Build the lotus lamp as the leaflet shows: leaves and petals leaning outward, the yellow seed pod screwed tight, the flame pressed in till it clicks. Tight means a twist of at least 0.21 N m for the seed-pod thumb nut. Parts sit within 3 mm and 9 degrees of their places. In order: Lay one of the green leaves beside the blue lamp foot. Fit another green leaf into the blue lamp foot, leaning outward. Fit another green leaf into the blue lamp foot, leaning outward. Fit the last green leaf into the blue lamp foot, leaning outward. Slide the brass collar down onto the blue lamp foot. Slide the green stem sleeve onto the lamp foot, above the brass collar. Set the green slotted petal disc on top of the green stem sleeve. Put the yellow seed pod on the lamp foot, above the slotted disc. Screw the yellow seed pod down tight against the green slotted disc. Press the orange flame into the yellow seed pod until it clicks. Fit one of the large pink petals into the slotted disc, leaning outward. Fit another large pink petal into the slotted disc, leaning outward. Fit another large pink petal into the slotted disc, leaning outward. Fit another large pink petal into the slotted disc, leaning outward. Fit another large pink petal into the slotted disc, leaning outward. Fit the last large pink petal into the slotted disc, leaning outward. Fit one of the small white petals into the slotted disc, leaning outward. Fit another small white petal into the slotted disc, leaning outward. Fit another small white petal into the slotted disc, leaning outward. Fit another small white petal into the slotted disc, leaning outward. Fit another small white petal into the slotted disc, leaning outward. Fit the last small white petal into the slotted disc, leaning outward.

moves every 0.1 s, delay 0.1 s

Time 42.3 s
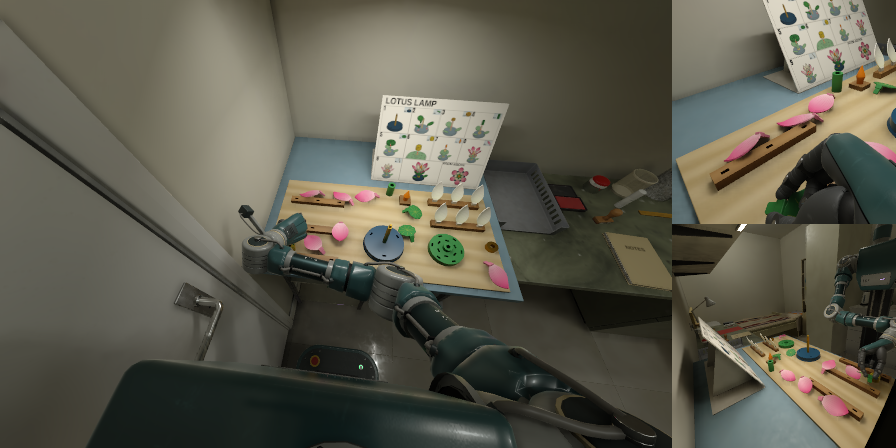C558 R462653349472574561588493548001t515538625i516565625m507544572r491540563l479539557e531620282 E507558

R499499499500500500500m500500497r500500497l501501498
R499499499i502488496m500500497r500500497l500500498
Ri502487496m500500497l500500498
Rm500500497r500501497l500500498
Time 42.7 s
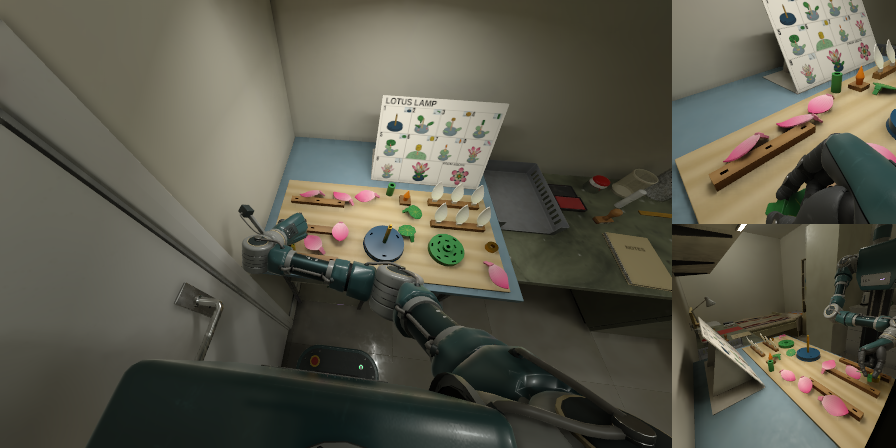C558 R462653349473575561588493548001t515539624i515564625m507544568r490540560l479540554e531620282 E507558

hold
R499500499i501495499m500500497l500501498
Rt501506498i501496499r499501499l500501499
Rt499495502i499505502m499500510r499499509l500499508
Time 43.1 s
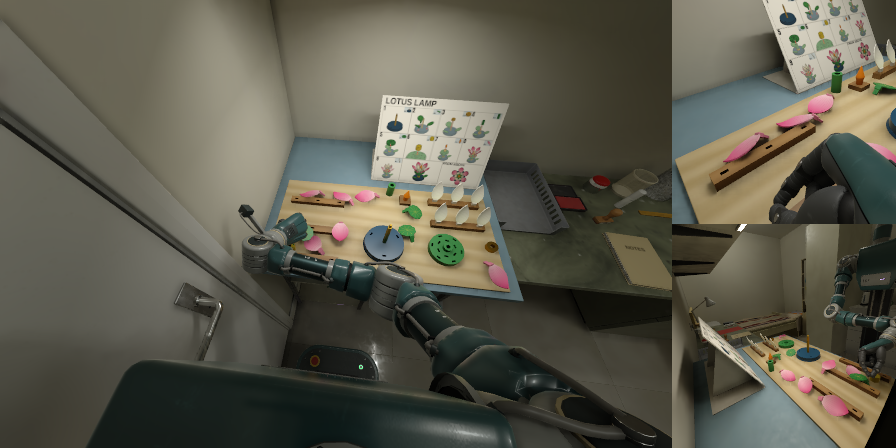C558 R462653349473574561588493548000t516545622i516557623m507544565r491541557l479540552e530620282 E507558

Rt499498502i499501502r500499509
hold
Ri500496500m500500502e502496506
Ri501494500e504486517
